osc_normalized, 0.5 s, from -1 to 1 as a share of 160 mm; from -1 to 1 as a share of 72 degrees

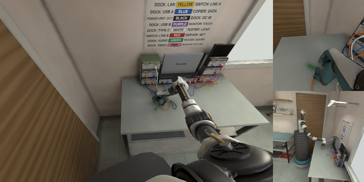R 457 -358 826, -30 39 -87, 79 62 0, 8, tips 18 30 106, 18 63 108, 6 44 74, -10 40 66, -22 39 60. Base. Head -21 47. Camera 72 -34 1498, 63 -25 -74, -37 -93 0

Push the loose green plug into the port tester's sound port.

[-0.099, 0.103, -0.103, 0.003, 0.002, -0.005, 0.83, 0.000, 0.000, 0.000, 0.000, 0.000, 0.000, 0.000, 0.000, 0.000, 0.000, 0.000, 0.000, 0.000, 0.000, 0.000, 0.000, 0.000, 0.000, 0.000, 0.000]
